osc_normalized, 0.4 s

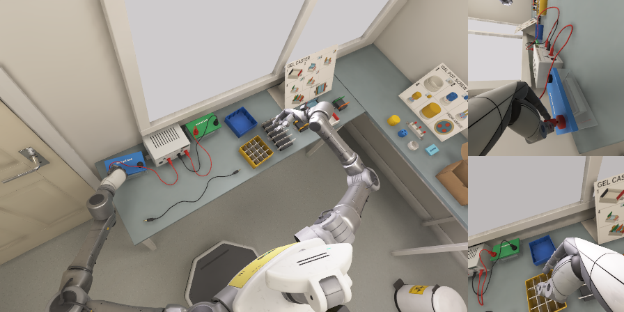R 554 -463 1023, 0 72 -70, 82 -40 -41, 10, tips 16 32 134, 16 69 135, 7 47 80, -11 43 71. L 765 270 885, 76 13 -64, -21 98 -5, 0, tips 17 -40 133, 17 -62 135, 7 -48 68, -11 -47 60. Base. Camera 238 218 2029, 25 -37 -89, -54 -82 18

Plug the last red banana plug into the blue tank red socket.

[0.000, 0.000, 0.000, 0.000, 0.000, 0.000, 0.82, 0.000, 0.000, 0.000, 0.000, 0.000, 0.000, 0.000, 0.000, 0.000, 0.000, 0.000, 0.000, -0.001, -0.003, -0.031, 0.000, 0.000, 0.000, 1.00, 0.000, 0.000, 0.000, 0.000, 0.000, 0.000, 0.000, 0.000, 0.000, 0.000, 0.000, 0.000, 0.000, 0.000, 0.000]
